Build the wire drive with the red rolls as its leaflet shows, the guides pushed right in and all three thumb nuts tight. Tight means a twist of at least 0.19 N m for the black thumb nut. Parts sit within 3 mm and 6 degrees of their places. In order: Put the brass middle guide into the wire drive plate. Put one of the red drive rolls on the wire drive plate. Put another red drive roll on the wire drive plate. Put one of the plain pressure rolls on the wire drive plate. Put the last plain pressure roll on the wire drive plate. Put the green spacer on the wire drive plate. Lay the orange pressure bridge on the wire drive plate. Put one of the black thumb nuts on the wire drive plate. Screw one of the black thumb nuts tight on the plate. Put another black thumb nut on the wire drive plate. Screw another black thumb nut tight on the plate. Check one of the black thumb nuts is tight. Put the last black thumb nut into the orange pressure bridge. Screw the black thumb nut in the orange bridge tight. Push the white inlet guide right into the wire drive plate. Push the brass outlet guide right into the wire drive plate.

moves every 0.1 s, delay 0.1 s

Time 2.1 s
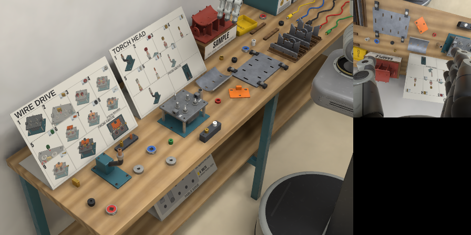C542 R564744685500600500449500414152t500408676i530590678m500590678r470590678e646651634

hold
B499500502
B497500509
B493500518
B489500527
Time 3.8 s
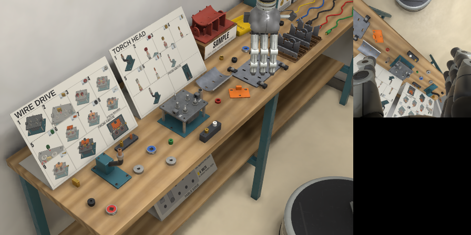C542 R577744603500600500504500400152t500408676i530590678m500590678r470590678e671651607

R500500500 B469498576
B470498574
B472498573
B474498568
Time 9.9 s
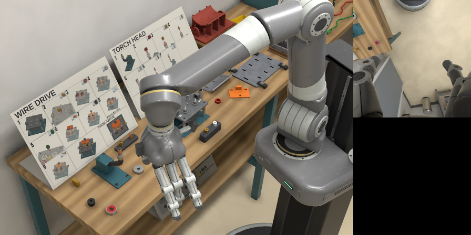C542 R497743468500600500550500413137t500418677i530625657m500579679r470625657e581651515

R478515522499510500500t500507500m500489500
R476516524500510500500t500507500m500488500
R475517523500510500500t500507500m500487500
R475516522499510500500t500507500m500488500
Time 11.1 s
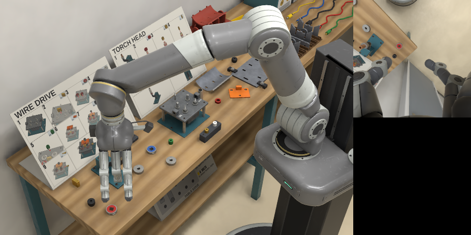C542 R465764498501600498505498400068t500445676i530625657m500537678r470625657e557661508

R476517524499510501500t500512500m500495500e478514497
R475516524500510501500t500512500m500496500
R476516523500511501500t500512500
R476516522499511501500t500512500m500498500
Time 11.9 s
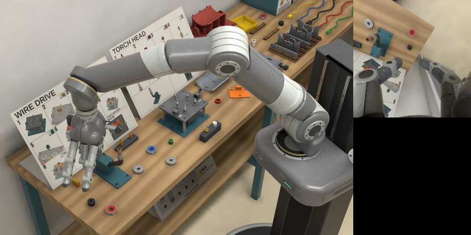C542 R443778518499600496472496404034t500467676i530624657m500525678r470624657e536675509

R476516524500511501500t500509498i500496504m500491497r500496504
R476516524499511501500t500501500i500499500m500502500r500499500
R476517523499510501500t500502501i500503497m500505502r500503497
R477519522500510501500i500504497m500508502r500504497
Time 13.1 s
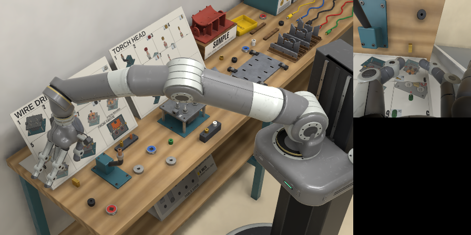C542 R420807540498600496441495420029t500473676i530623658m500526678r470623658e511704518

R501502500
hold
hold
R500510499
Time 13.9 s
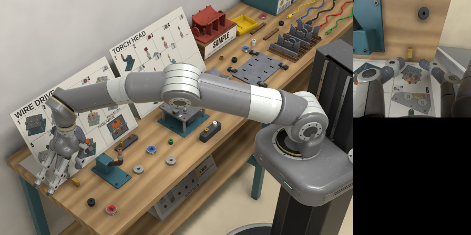C542 R420817540497600496441495420030t500473676i530623658m500526678r470623658e510708518

R501525500
R501520500
R501513500
R501506500
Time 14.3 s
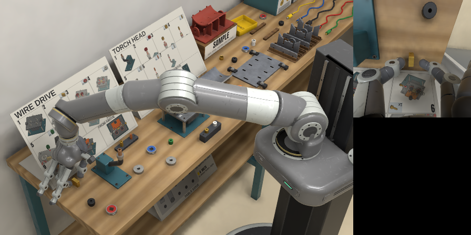C542 R420827540497600496441495420030t500473676i530623658m500526678r470623658e507714519

hold
hold
R500501501
R500503501
hold
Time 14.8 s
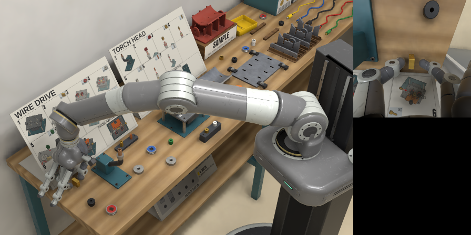C542 R421829540497600496441495420030t500473676i530623658m500526678r470623658e507715519

hold
hold
hold
Rt500505500m500496500
Rt500506500
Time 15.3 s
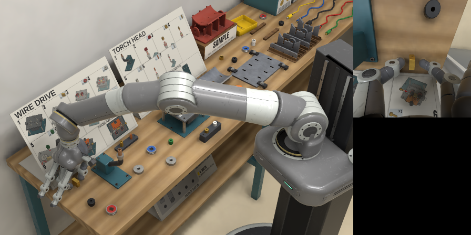C542 R421830540497600496441495420030t500473676i530623658m500526678r470623658e507715519

Rm500496500
Rt500506500m500495500
Rt500506500
Rt500506500m500496500
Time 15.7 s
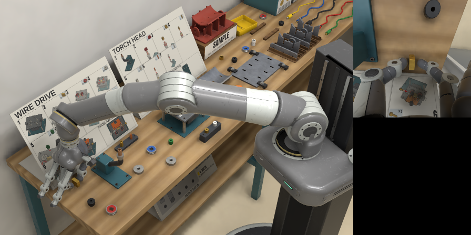C542 R420830540497600496441495420019t500478676i530623658m500521678r470623658e507715519

Rt500506500m500495500
Rt500506500
Rt500503500m500495500
Rt500504498i500501499m500494498r500501499
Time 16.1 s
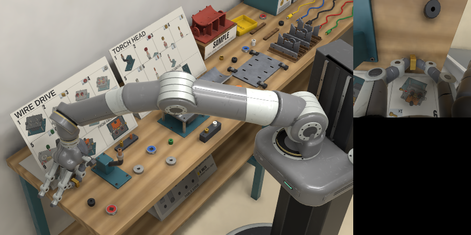C542 R421830540497600496441495420009t500484676i530623658m500517678r470623658e507715519

Rt500511495i500498502m500483493r500498502
Rt500518491i500494505m500474487r500494505
Rt500518491i500491507m500472486r500491507
R500497500t500519491i500490507m500472486r500490507
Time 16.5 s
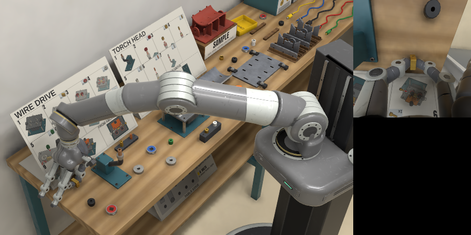C542 R421830540497600496441495420006t500486676i530621661m500515678r470621661e507715519

R500495500i500493505r500493505
R500493500
R500491501i500501499r500501499
R500489501
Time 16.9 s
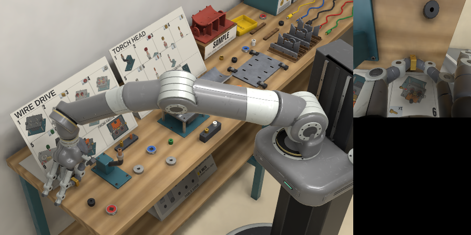C542 R420828540497600496441495420005t500486675i530606671m500515678r470606671e507714519

R500486500
R501479500500501500500
R504473503500502500500e507484496
R513469511500506500500
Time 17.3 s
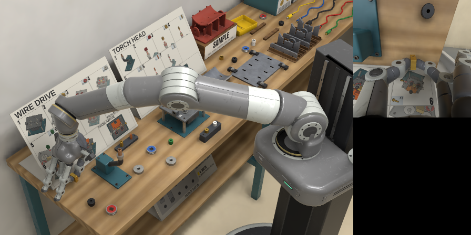C542 R420821540497600496440495420005t500486675i530603673m500515678r470603673e509710519

R523468519500511500500
R533472527500516499500
R538479532500519499500
R539485533500519499500
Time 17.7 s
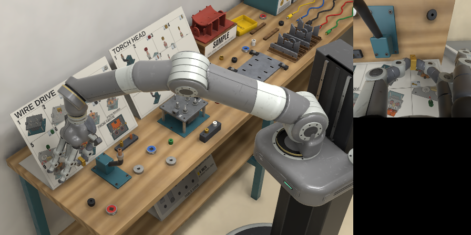C542 R430808548496600496428494431005t500486675i530603673m500515678r470603673e516696518

R539486533500519499500e517476501
R539486533500519499500e516478501
R540486533500519499500e516480503
R540487534500520499500e516482504
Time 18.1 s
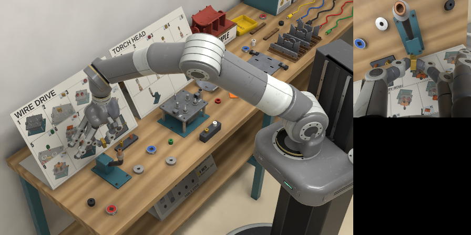C542 R447802563495600497411494455005t500486675i530603673m500515678r470603673e524684519

R540488534500520499500e515484505
R539490534500519499500e513485506
R540493534500519499500e511488507
R540496534500520499500e509491508
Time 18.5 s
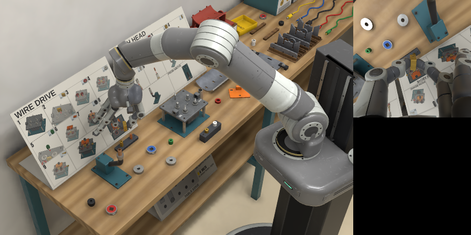C542 R465797578494600499402494484005t500486675i530603673m500515678r470603673e531676522

R540498535500520499500e507493509
R541500535500519499500e505495510
R541502535500519500500e504496511
R541503535501519500500e502498512
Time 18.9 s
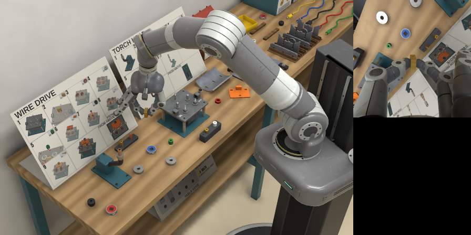C542 R482796594494600500401494514005t500486675i530603673m500515678r470603673e534673526

R540502535501519499500e500500513
R540502534500519499500e499501515
R541504534500520500500e498503517
R539508533500519500500e495506519
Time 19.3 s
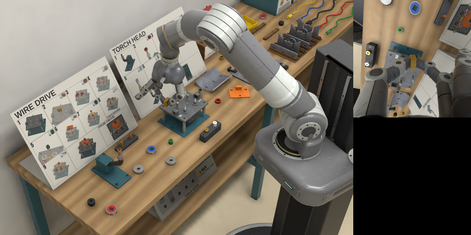C542 R500797610495600502410495543005t500486675i530603673m500515678r470603673e535672533

R535513530500516499500e492509520
R522520519501510499500e490511517
R509523508501505500500e490511511
R503515501e494508505
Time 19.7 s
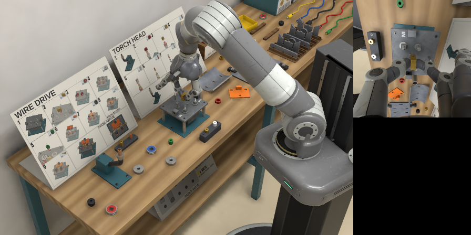C542 R515803622496600503422495563005t500486675i530603673m500515678r470603673e532676541

R501504500
Rt500518492i500505497m500471485r500505497
R500499500
hold
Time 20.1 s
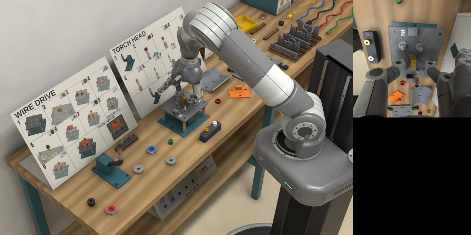C542 R515807623496600504423494564005t500486675i530603673m500515678r470603673e530678543

hold
hold
R499500499
hold
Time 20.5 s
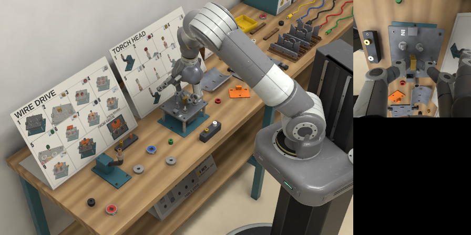C542 R515807623496600504423494564005t500486675i530608671m500515678r470608671e530678543

hold
hold
R502499499
R503499499
hold
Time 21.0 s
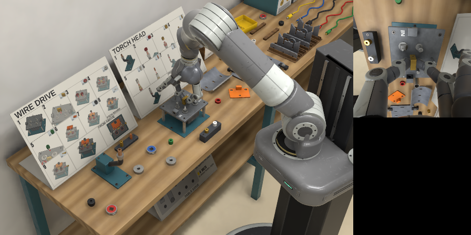C542 R515807623496600504423494564005t500486675i530608671m500515678r470608671e530678542

R501500500
hold
hold
R500503500
R500508500
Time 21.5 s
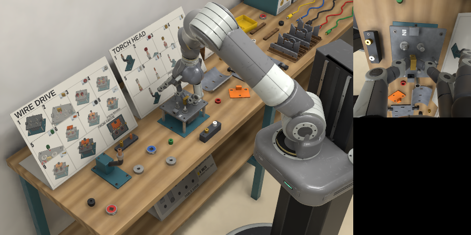C542 R516807622496600504423494564005t500486675i530608671m500515678r470608671e531677542

R500510500
R501508500
R501504500
hold
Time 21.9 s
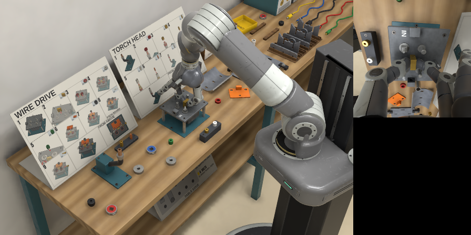C542 R516811622496600504423495564005t500486675i530608671m500515677r470608671e529679544

R500501500
hold
Rt500513494m500478490
Rt500505498m500492497
Rt500499500m500501500
Rt500498500m500502500
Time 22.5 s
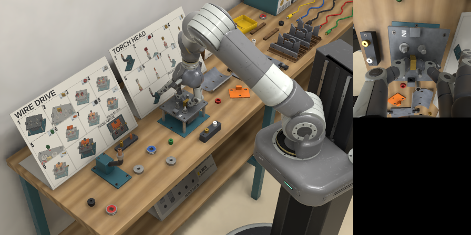C542 R516811622496600504423494564007t500486676i530608671m500516678r470608671e529679544

Rt500497500m500503500
Rt500496500m500503500
Rt500492500i500508494m500506500r500508494
Rt500491500i500507495m500503500r500507495
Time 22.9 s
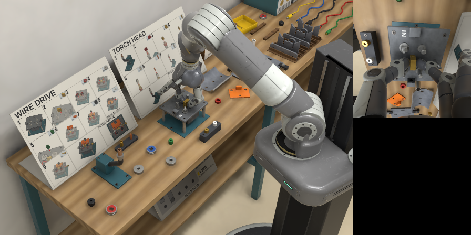C542 R516811623496600504423494564013t500483675i530608670m500519678r470608670e529679544

Rt500491500i500513490r500513490
Rt500493500
Ri500506495r500506495
R500499500t500497501i500505495r500505495
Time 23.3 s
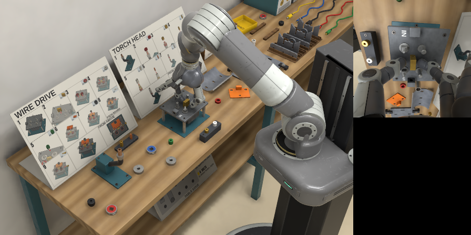C542 R516811623496600504423494564024t500474675i530620662m500522678r470620662e529679544

R500498500i500505496r500505496
R500492500t500501500
R500486500t500504500
R500483500
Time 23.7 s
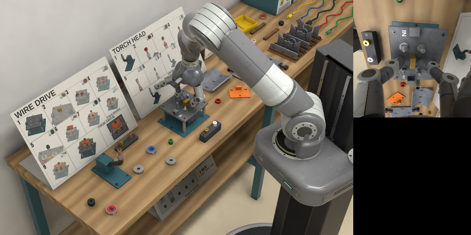C542 R516808622496600504423494564026t500472676i530624657m500522678r470624657e530678543

R500484500
R500490500
hold
hold
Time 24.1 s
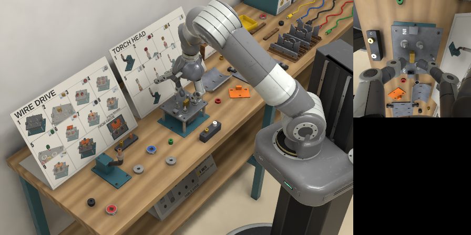C542 R516803623496600504423494564023t500476676i530625657m500522678r470625657e533675541

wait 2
Rt500497502m500503502
Rt500481506m500520505
Rt500461507m500538505
Rt500444501m500557500
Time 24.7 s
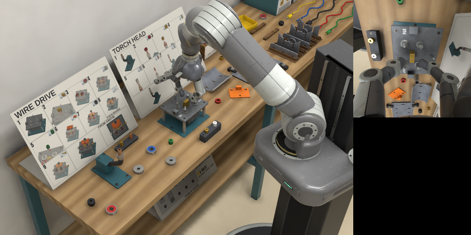C542 R516803623496600504423494564031t500472678i530625657m500527680r470625657e533675541

Rt500446495m500551495
hold
Rt500482494m500540492
Rt500492496m500546488
